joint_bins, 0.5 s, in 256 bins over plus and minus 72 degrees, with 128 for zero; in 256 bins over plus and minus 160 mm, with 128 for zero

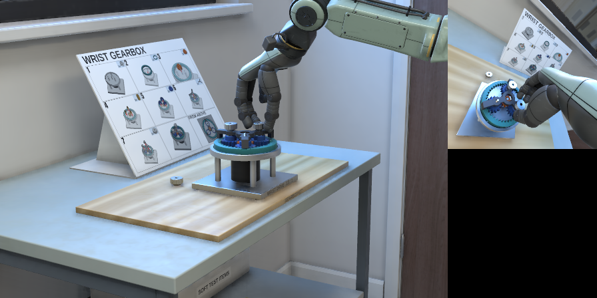R joints -21 -14 118 -21 -72 33, 463 92 143, 0 -1 -100, 98 -20 1, 29, tips 19 32 149, 31 80 150, 8 80 149, -13 49 75. Torso joints 820. Camera -422 1288 451, 62 -75 -24, -78 -63 -2

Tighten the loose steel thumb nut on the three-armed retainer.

151 128 128 174 136 54 64 128 128 128 128 128 128 128 128 128 128 128 130 128
